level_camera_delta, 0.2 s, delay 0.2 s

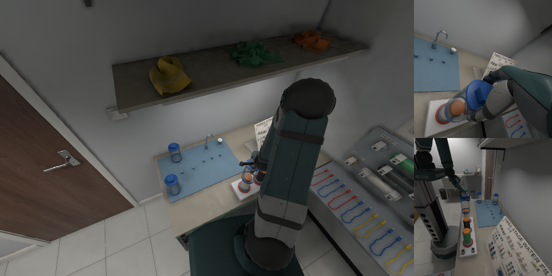R 253 768 470, 0 100 0, 28 0 96, 72, tips 15 4 125, 23 90 126, 6 91 125. Base. Head -10 49. Camera 1077, 0 75 66, 100 0 0

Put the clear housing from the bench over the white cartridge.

R500570500500500500485t501533496i499483500m500483497 B500500500
